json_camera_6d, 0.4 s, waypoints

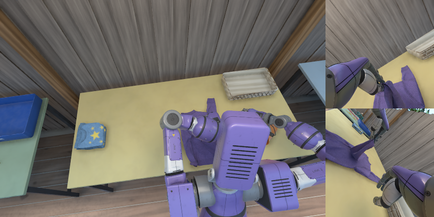R 535 61 1123, -4 16 99, -86 -50 4, 25, tips 15 27 124, 21 67 125, 4 67 125, -13 68 121. L 297 69 1061, -3 16 99, 24 96 -15, 0, tips 13 -37 125, 22 -49 125, 3 -49 127, -12 -47 121. Base. Camera 1943, -6 -49 -87
{"right": {"position": [0.535, 0.061, 1.123], "rotation": [-0.504, 0.850, -0.155, -0.863, -0.504, 0.045], "gripper": 0.025, "thumb": [0.015, 0.027, 0.124], "index": [0.021, 0.067, 0.125], "middle": [0.004, 0.067, 0.125], "ring": [-0.013, 0.068, 0.121]}, "left": {"position": [0.297, 0.069, 1.061], "rotation": [0.970, -0.233, 0.068, 0.241, 0.959, -0.147], "gripper": 0.000, "thumb": [0.013, -0.037, 0.125], "index": [0.022, -0.049, 0.125], "middle": [0.003, -0.049, 0.127], "ring": [-0.012, -0.047, 0.121]}, "base": [0.000, 0.000, 0.000]}

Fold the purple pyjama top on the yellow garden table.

{"right": {"position": [0.535, 0.061, 1.123], "rotation": [-0.504, 0.850, -0.155, -0.863, -0.503, 0.044], "gripper": 0.025, "thumb": [0.015, 0.027, 0.124], "index": [0.021, 0.067, 0.125], "middle": [0.005, 0.068, 0.126], "ring": [-0.013, 0.068, 0.121]}, "left": {"position": [0.332, 0.090, 1.093], "rotation": [0.961, -0.263, 0.083, 0.274, 0.941, -0.199], "gripper": 0.000, "thumb": [0.017, -0.055, 0.119], "index": [0.020, -0.038, 0.120], "middle": [0.004, -0.042, 0.123], "ring": [-0.012, -0.046, 0.121]}, "base": [0.000, 0.000, 0.000]}
